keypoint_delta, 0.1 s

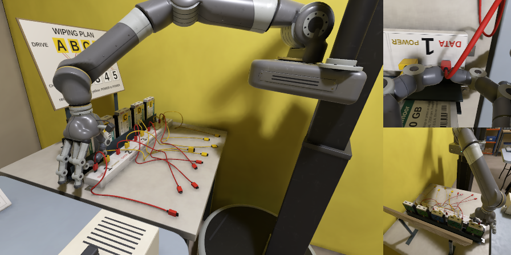R -300 382 539, 8 100 -1, -30 1 -95, 7, tips 0 -17 159, 30 95 176, 0 13 161, -30 94 176. Base. Camera 454, 3 39 92, 100 -8 0

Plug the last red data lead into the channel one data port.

R499501500499501494503500507t500513491i500500500m500481488r500500500 B500500500
